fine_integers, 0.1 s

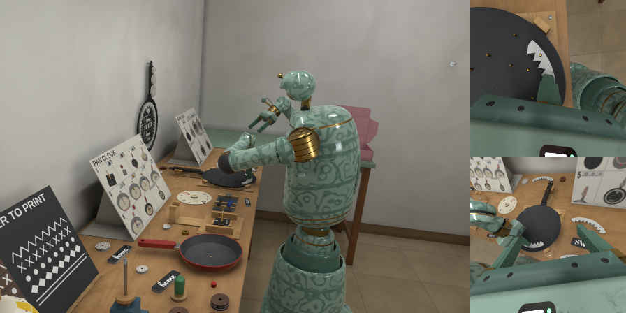R 372 -337 249, 62 44 -65, 54 -84 -5, 110. L 352 -178 33, -8 -34 -94, -97 23 0, 0. Base. Camera 82 1542 631, 19 -94 -28, -97 -22 8
37189,-33703,24881,-25232,-7143,-11335,11000,35216,-17845,3278,17666,-22264,3156,0,0,0,0

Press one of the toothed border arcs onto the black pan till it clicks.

37198,-33685,24890,-25232,-7146,-11341,11000,35152,-17966,2488,17680,-22269,3108,41,-2,2,0
